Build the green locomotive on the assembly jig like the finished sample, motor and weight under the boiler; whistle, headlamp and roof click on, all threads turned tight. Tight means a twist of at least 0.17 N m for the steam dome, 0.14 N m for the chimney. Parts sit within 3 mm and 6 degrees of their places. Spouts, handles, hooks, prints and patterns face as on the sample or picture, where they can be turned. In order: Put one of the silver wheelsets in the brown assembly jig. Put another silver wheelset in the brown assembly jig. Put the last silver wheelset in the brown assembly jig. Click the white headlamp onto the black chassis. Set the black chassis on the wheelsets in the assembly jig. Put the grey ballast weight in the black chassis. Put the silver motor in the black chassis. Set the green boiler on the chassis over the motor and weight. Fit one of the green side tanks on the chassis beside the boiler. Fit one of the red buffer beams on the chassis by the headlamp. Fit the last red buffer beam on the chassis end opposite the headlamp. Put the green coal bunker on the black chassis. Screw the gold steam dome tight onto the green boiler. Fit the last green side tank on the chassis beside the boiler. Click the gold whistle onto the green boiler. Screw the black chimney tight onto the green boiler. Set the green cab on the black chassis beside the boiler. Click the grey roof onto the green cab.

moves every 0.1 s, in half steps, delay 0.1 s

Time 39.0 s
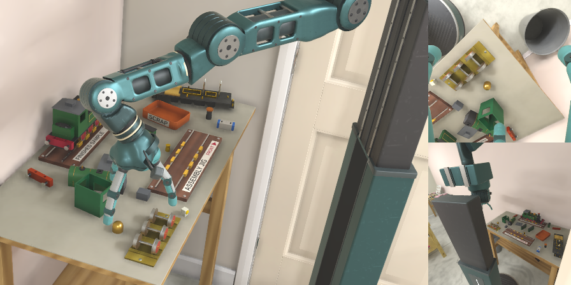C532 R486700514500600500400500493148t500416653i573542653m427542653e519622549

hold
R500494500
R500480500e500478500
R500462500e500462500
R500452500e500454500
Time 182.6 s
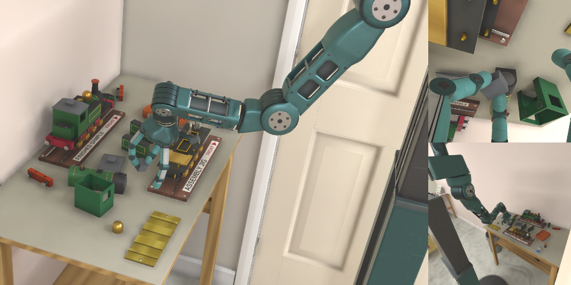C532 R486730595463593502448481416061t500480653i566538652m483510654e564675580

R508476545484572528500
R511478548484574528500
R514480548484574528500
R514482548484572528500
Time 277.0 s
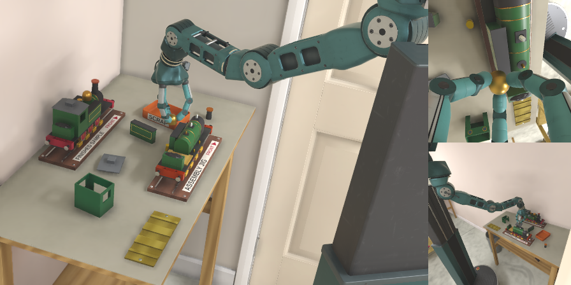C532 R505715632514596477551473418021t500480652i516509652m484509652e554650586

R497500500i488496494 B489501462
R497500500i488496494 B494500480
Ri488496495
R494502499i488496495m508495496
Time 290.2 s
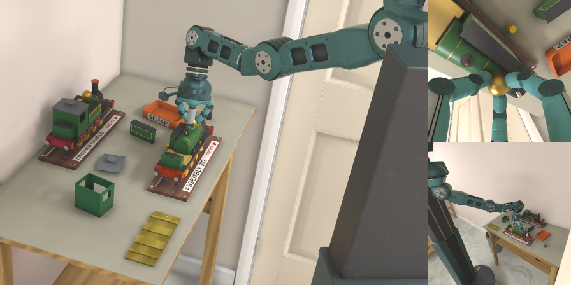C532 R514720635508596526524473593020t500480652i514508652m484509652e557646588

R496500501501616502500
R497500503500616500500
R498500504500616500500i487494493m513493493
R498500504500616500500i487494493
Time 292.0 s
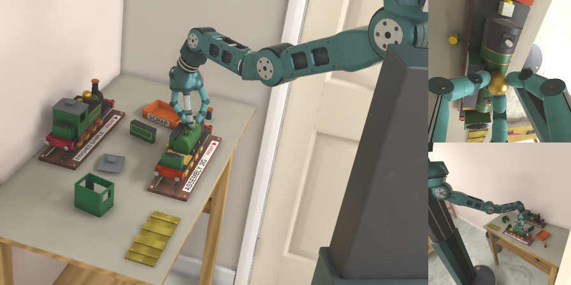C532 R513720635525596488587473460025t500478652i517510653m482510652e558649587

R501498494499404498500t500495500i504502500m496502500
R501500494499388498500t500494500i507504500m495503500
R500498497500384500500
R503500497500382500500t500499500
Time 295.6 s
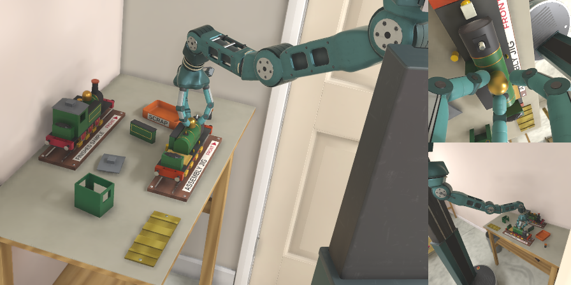C532 R513719636512596475541472413028t500478653i519511653m480511652e558649587

R503500500500542500500t500500499i495497500m504498500
R504500499500572500500t500499499i495497499m504498500
R506500498500600500500t500504499i497498498m502499499
R504500499500614500500t500509497i493496496m507496496
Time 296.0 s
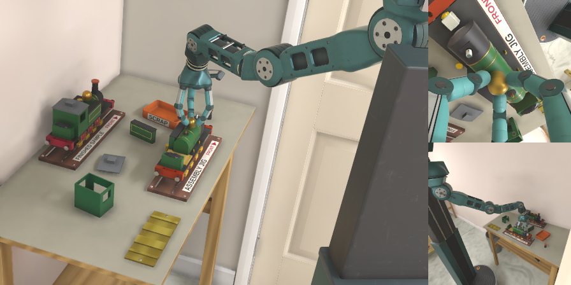C532 R514719635499596472497472404023t500478652i515509653m482510653e558649587

R503502500500616500500t500513496i488493493m513493493
R503500500499616498500t500513495i487492493m514492492
R503500497499616498500
R503500497500616500500t500511495m514492493
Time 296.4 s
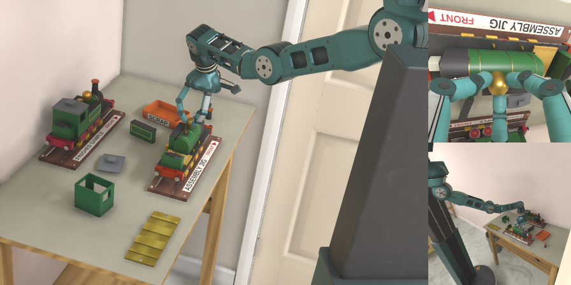C532 R514719635479596482427472437021t500481652i515508652m483510652e558647587

R502500496500616500500
R502500496500616500500
R502500496499616498500
R500500497500616500500
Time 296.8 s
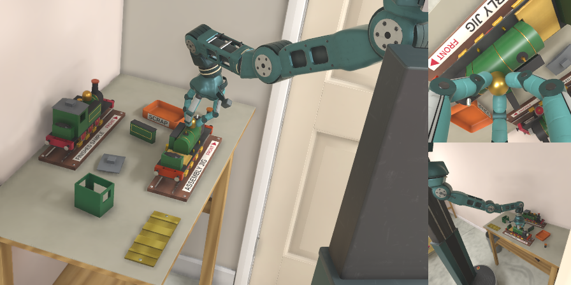C532 R514720635473596504404473511021t500481652i515508652m483510652e557647588

R499500498498616501500
R497500497498616501500
R499500498498616501500
R499500498500618500500
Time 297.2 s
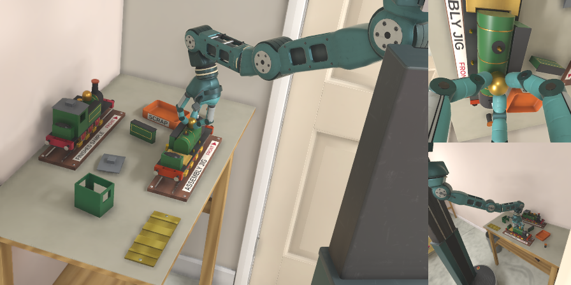C532 R514720635484596522443473577021t500481652i515508652m483510652e557645588

R497500500501618502500
R496500498501616502500t500512495i486494493m514494493
R497500500500616503500i486494493m514494493
R496500501500616503500i486494493m514494493
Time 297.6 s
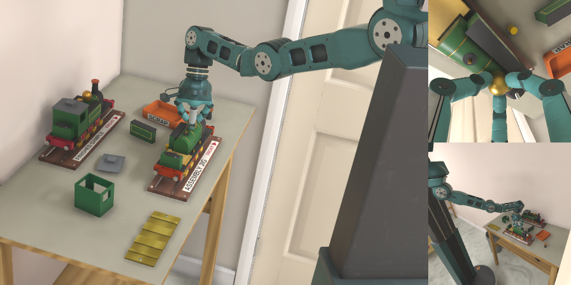C532 R514720635506596527518472594021t500481652i515508652m483510652e557646588

R497500503500618503500i486494493m514494493
R497500503501618502500i486494493m514494493
R497500503501616502500i486494493m514494493
R497500503501616502500i486494493m514494493
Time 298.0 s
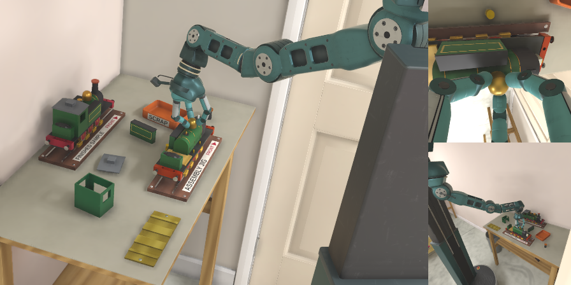C532 R513720635524596514582472550021t500481652i515509652m483510652e558647588

R498500504501618502500i486494493m514494493
R498500504503618500500i486494493m514494493
R500500503503612500500i486495493m514494493
R498500501503588500500t500512494i486495493m514495493
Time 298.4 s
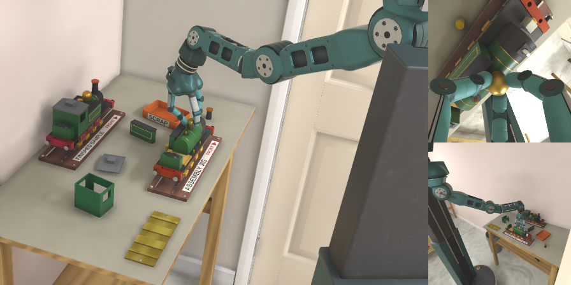C532 R514720635527596492592471474021t500481652i515509652m483510652e558648588

R498500501503562500500i486495493m514495493
R498500501503532500500i486495493m514495493
Ri486495494m514495494
Ri486495494m514495494
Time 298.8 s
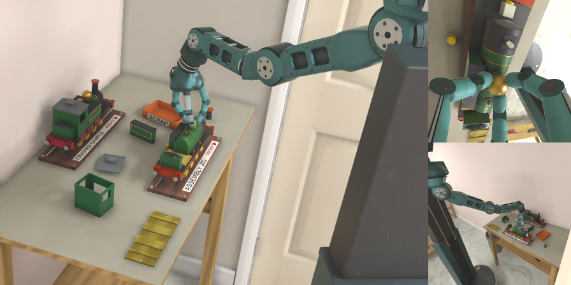C532 R514720635524596485581472449020t500481652i515509652m483510652e559649587

Rt500509497i490497496m510497496
Rt500507498i492498497m508498497
R497500500t500502499i497499499m503499499
R497500500500496500500t500500499i500500499m500500499
R497500500500480500500t500499500i501500500m499500500
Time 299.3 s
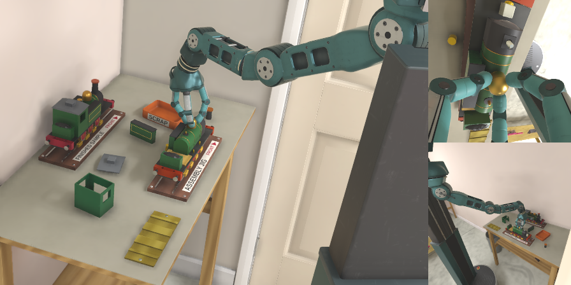C532 R514720635524596486582472449022t500480653i516509653m482510652e558648587

R499500498500458500500t500498500i501501500m499501500
R499500496500426500500t500498500i502501500m498501500
R499500496500400500500t500494500i506503500m495503500
R500500497500388500500i506504500
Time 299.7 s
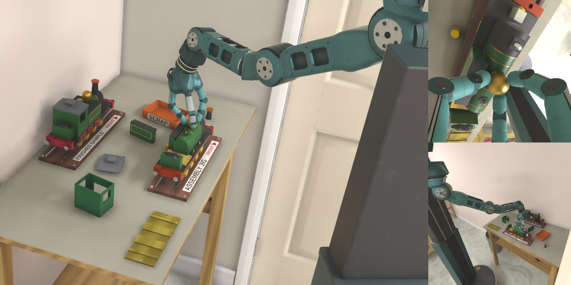C532 R513720635528596496595472484027t500477653i518510653m481511652e558649587

R503498497500386500500
R503500497500384500500
R503500497497384500500
R503500497499384498500
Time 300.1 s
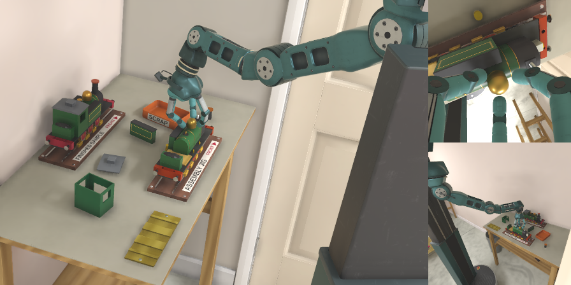C532 R513720635522596517576472558038t500473653i523513653m477514652e558648588

R503498497500386500500
R503500497500386500500
R504500499499384498500
R506500501499384498500
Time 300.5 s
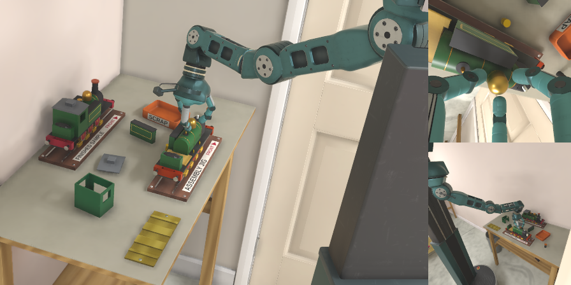C532 R514720635503596528510472595038t500473652i524514653m476514652e558647588

R504500502499384498500
R503500503500386500500
R501498502500386500500
R503500500500384500500
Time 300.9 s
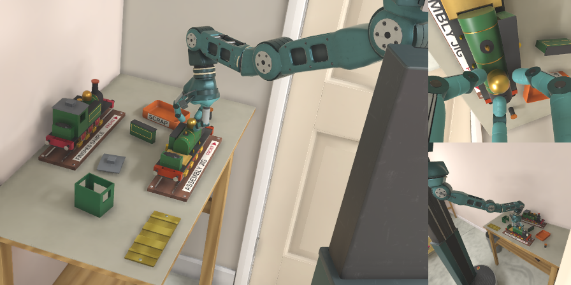C532 R514720635482596521437472572038t500473653i524514653m476514652e557646588

R501500502500384500500
R500500503500384500500
R498500504502384499500
R498498504502384499500
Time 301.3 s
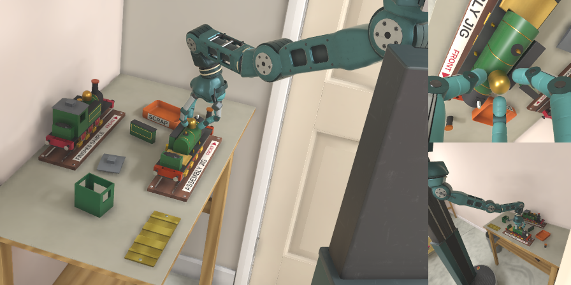C532 R514720635472596500404472502038t500473653i524514653m476514652e557646588

R498500501502386499500
R498500501500386500500
R497500503500388500500
R498500504502410499500
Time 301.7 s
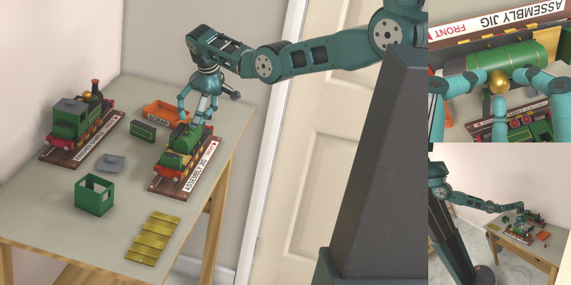C532 R514719635480596480433472431038t500473653i524514653m476514652e558647587

R498500501502440499500
R499500498500470500500
R500500500
R502500499500498500500
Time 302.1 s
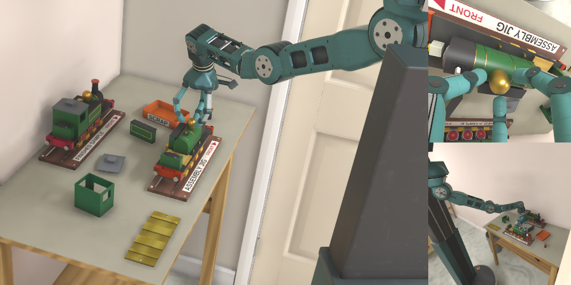C532 R514719636490596474463472411038t500473653i524514653m476514652e558648587

hold
R500500500
hold
hold
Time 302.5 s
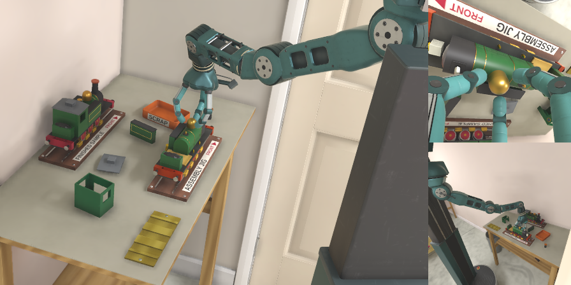C532 R514719636490596475463473411038t500473653i524514653m476514652e558648587

R500500500500502500500t500503500i497498500m502499500
R502500499500504500500t500505500i495497500m504497500
R502500499500506500500t500505500
R502500499500510500500t500505500i495497500m504497500
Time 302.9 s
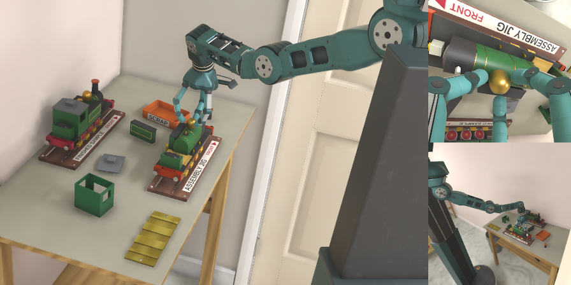C532 R514719635489596475461473412029t500477653i520511653m480512653e558648587

R500500500500524500500t500505500i495497500m504497500
R502500499500542500500t500505500i495497500m504497500
R502500499500572500500t500500499i499499499m505497500
R502502496500598500500t500503499i495497498m503498499
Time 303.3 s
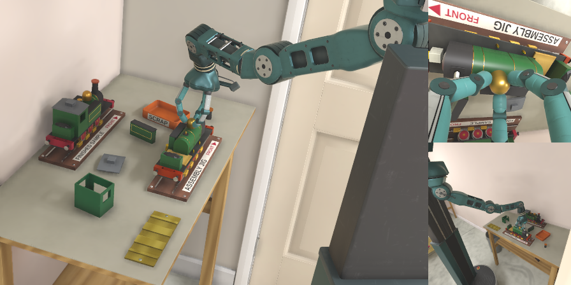C532 R514719636484596478443473422023t500480653i517510654m483510653e558647587

R502502496500612500500t500508496i489494494m509495495
R502500496500616500500t500514494i483490491m514492491
R499500496500616500500t500515494i482489490m516491491
R499500496500616500500t500514494
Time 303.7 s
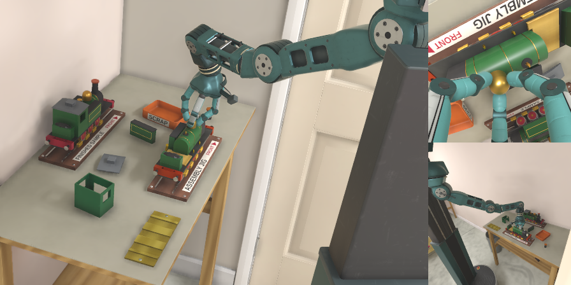C532 R514720635473596496405473486020t500481652i516509653m484509652e557647588

R497498497500616500500
R497498497498612501500
R497500497500600500500
R499500498500584500500
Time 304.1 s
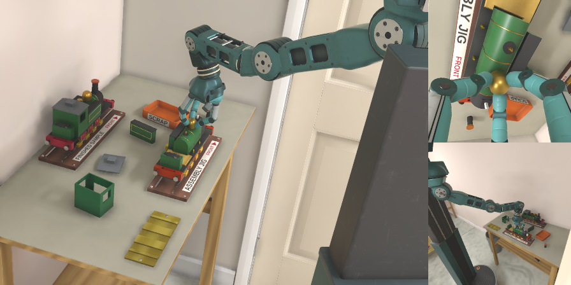C532 R514720635478596517424473559020t500482652i516509653m484509652e557646588

R497498500500568500500
R498498501498558501500t500510496i488492494m510494495
R498500501501552502500i488492494
R498500501501552502500i488492494
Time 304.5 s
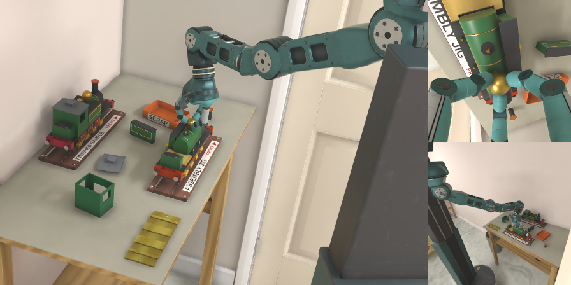C532 R514720635489596524459473587020t500481653i516509653m484509652e557645589

R497500500500552500500i488492494
R498500501500552500500
R498500501500552500500
R498500501501552502500
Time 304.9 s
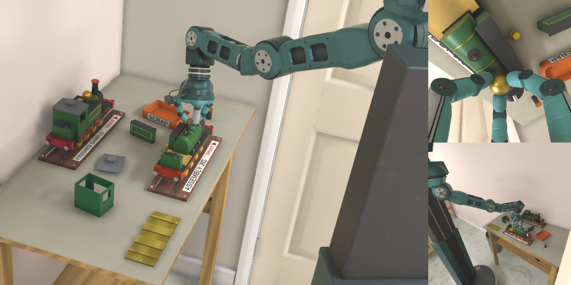C532 R514720635500596527498473596021t500481653i516509653m484509652e557646589

R498500501500550500500
R498500501500550500500i488492494m511493494
R498500501500552500500i488492494m511493494
R498500501501552502500i488492493m511493494
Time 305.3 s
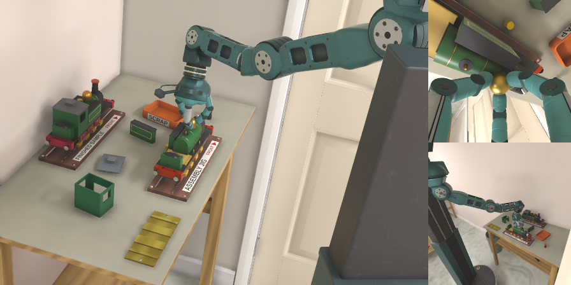C532 R513720635509596526529472592021t500481653i516509653m484509652e557646589

R498500501501552502500i488492494
R498500501500552500500i488492494m511493494
R498500501500552500500i487491493
R498500501500552500500t500512494i486490492m513492492
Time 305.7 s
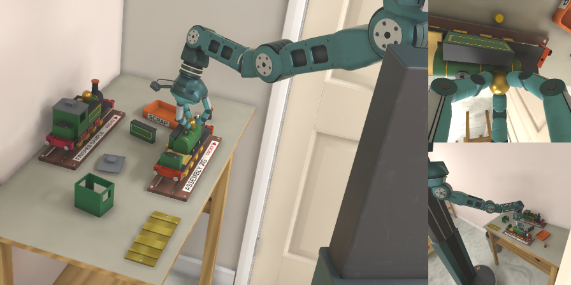C532 R513720635519596520564472572020t500481653i516509653m484509652e558646588

R498500501501552502500t500513494i484489491m515491492
R498500501500552500500t500514494i483489491m515490491
R500498503500552500500i483489491
R500498503500552500500i484489491
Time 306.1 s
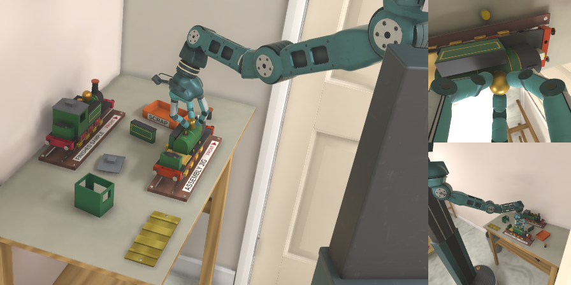C532 R513720635524596513583472548020t500482652i516509653m484509652e558647588

R498500504501552502500i484489491
R500500503501552502500i484489491m515490491
R500500503502552499500i484489491m515490491
R500500503502552499500i484489491m515490491
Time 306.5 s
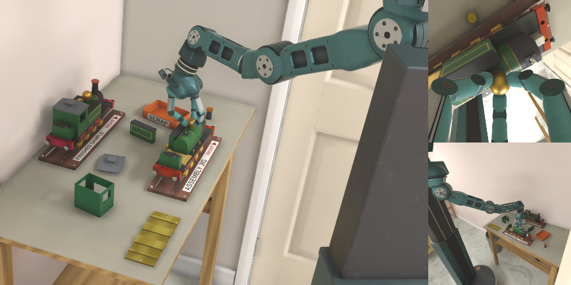C532 R513720635527596504595473516020t500482652i516509653m484509652e558648588

R500500503500540500500i484489491m515490491
R500500500501526502500i484489491m515490491
R500500500500490500500i484489491m516490491
Ri484489491m516490491
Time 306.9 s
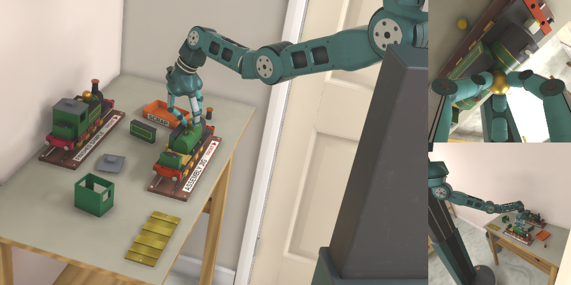C532 R513720635527596498596473494020t500482652i516509653m484509652e558648587

R500500500i484489491m515490491
Ri484489491m515490491
Ri484489491m516490491
R500500500500508500500i484489491m516490491
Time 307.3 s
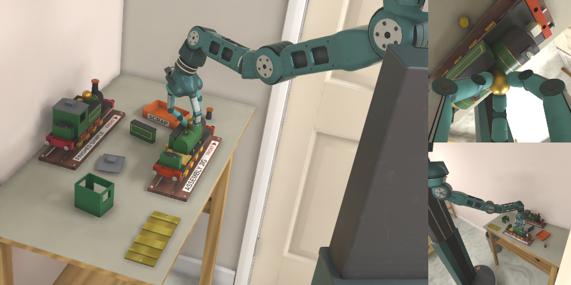C532 R513720635528596500596472502020t500482652i516509653m484509652e558648588

R500500500500524500500i484489491m516490491
R500500503500536500500i484489491m516490491
R500500503500540500500i484489491m516490491
R501502502502534499500i484489491
